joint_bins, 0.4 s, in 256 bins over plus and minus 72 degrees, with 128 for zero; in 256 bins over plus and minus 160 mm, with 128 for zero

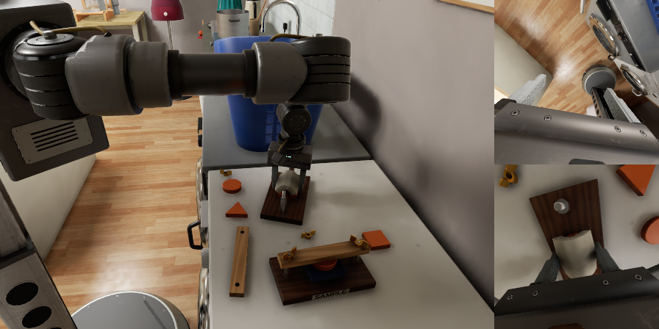R joints 91 40 -115 95 -66 -1 -68, 520 -322 898, -1 0 -100, -55 84 0, 60. L joints -18 140 17 100 -70 45 124, 445 480 1266, 0 0 -100, 0 -100 0, 110. Torso joints 805. Base. Camera -47 -789 1450, 56 62 -55, 74 -67 -1

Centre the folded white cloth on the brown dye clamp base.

128 128 128 128 128 128 128 172 128 128 128 128 128 128 128 255 128 128 128 128
